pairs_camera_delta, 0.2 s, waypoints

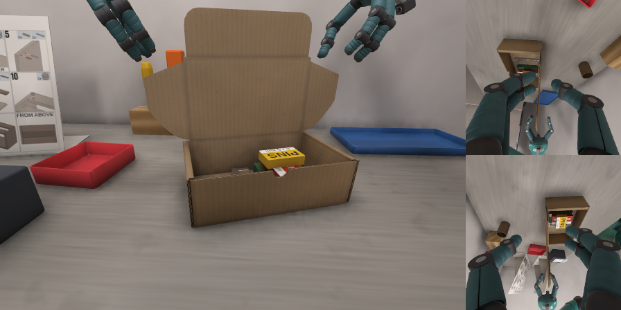R 191 -190 400, -45 86 25, 24 39 -89, 70, tips 0 -44 145, 12 43 146, -12 43 146. L -135 -160 326, 46 76 45, -24 -38 89, 24, tips 0 21 145, 12 -20 146, -12 -20 146. Base. Head -16 23. Camera 206, 0 -92 -40

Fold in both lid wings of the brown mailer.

R: position x=-11 y=+18 z=+2 rotation rx=+0.3 ry=-1.4 rz=-0.2 grip=-23 thumb thumb_x=+0 thumb_y=+12 thumb_z=+0 index index_x=+0 index_y=-12 index_z=+0 middle middle_x=+0 middle_y=-12 middle_z=+0 | L: position x=+6 y=+17 z=+4 rotation rx=+0.8 ry=+1.3 rz=+1.2 grip=+1 thumb thumb_x=+0 thumb_y=+0 thumb_z=+0 index index_x=+0 index_y=+0 index_z=+0 middle middle_x=+0 middle_y=+0 middle_z=+0 | base forward=+0 left=+0 turn_left=+0.0 | head pan=-0.1 tilt=+0.0
